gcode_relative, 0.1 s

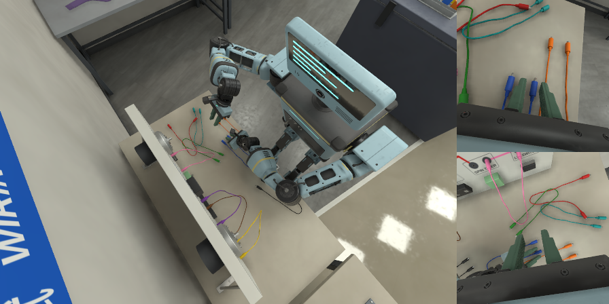R 402 -301 253, 42 -4 -90, -8 -100 1, 30. L 331 -271 36, 9 -73 -68, -99 -13 0, 24. Base. Camera 650 163 1133, -22 -31 -93, -80 60 -1

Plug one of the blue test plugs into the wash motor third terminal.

T2 G91 G1 X-0.1 Y-0.3 Z-6.2 A-0.2 B0.3 C-0.2 S24.0
